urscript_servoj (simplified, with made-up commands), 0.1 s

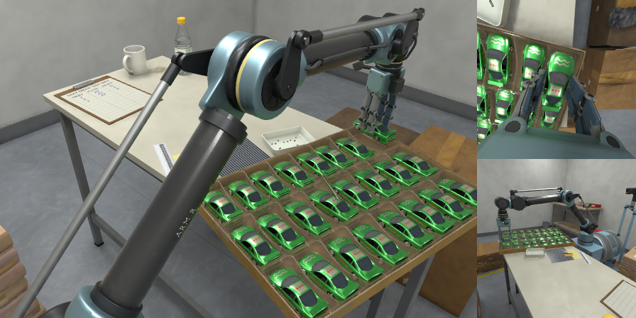R joints -1 48 96 0 90 -76, 1169 10 87, -1 0 -100, 97 -23 -1, 50. Camera 189 -369 643, 60 55 -58, 68 -73 1
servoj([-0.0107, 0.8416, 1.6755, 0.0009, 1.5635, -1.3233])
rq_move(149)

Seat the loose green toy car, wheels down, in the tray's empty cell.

servoj([-0.0109, 0.8404, 1.6852, 0.0032, 1.5620, -1.3182])
rq_move(168)
